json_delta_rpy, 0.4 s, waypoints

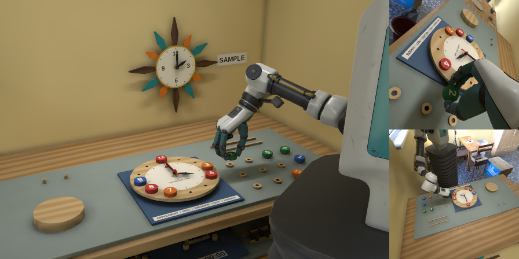R 471 -387 85, 0 1 -100, 53 85 0, 27, tips 15 26 124, 24 69 125, 6 69 125, -10 42 56, -22 42 51. Base. Camera -48 577 590, 52 -77 -37, -83 -56 0

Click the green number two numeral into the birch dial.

{"arm": {"position": {"x": 89.0, "y": 28.2, "z": -1.4}, "rotation": {"roll": -0.3, "pitch": -0.2, "yaw": -15.5}, "grip": 0.13, "thumb": {"thumb_x": 0.7, "thumb_y": 10.2, "thumb_z": -2.4}, "index": {"index_x": -0.8, "index_y": -5.0, "index_z": -1.0}, "middle": {"middle_x": -0.1, "middle_y": -4.8, "middle_z": -1.5}, "ring": {"ring_x": 0.0, "ring_y": 2.0, "ring_z": -1.0}, "little": {"little_x": 0.3, "little_y": 0.2, "little_z": -0.3}}, "base": {"forward": -0.2, "left": 0.0, "turn_left": 0.0}}
